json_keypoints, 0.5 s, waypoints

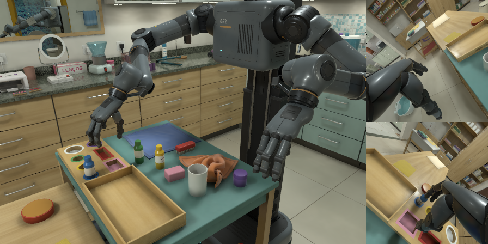R 661 -60 137, 2 -1 -100, 99 12 2, 65, tips 17 6 124, 27 87 124, 6 87 124, -13 40 66. L 459 436 204, 1 -1 -100, -99 -12 0, 96, tips 17 13 122, 29 -106 123, 6 -107 125, -18 -107 121. Base. Camera 969 755 544, -56 -73 -39, -79 61 -2
{"right": {"points": [658.3, -59.3, 257.0, 619.1, -65.5, 136.1, 703.0, -55.4, 137.9], "thumb": [17.2, 6.2, 123.6], "index": [27.3, 87.4, 124.3], "middle": [5.6, 87.2, 124.1], "ring": [-13.1, 40.3, 66.4]}, "left": {"points": [458.1, 436.9, 324.0, 401.2, 428.6, 203.8, 516.3, 442.7, 204.3], "thumb": [17.0, 12.7, 122.0], "index": [29.1, -106.0, 123.5], "middle": [5.6, -106.9, 124.6], "ring": [-18.0, -107.0, 121.0]}, "base": [0.0, 0.0, 0.000]}

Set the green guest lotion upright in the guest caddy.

{"right": {"points": [550.7, -67.8, 246.7, 510.3, -77.4, 126.4, 592.9, -57.7, 127.0], "thumb": [17.2, 5.5, 124.0], "index": [27.7, 87.4, 124.2], "middle": [5.6, 87.4, 124.1], "ring": [-13.2, 40.3, 66.5]}, "left": {"points": [458.2, 437.1, 323.8, 401.2, 428.8, 203.5, 516.4, 442.9, 204.0]}}
